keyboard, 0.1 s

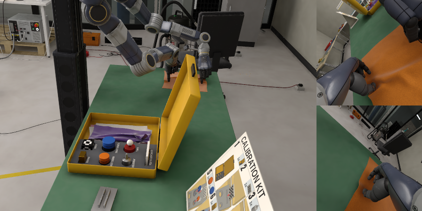R 104 756 1634, 7 100 1, 5 -1 100, 18, tips 15 24 124, 15 69 125, 6 44 74, -10 40 66, -21 39 60. L 294 756 1627, 11 99 -2, 5 1 100, 16, tips 15 -25 124, 15 -69 125, 7 -43 74, -10 -40 66, -21 -39 60. Base. Camera 771, 3 50 87, 100 -6 0

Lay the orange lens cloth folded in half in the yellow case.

R> s1 k2 e1 x4 thumb -1 -1 0 L> i1 z2 thumb 1 -2 0
